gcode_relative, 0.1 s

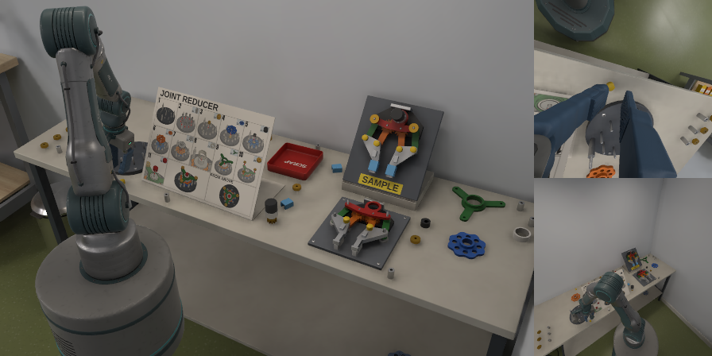R 279 325 919, -5 24 -97, -20 95 24, 24. Base. Camera -472 -1033 1911, 59 56 -59, 66 -75 -5

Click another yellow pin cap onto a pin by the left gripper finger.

G91 G1 X-0.2 Y0.3 Z-0.1
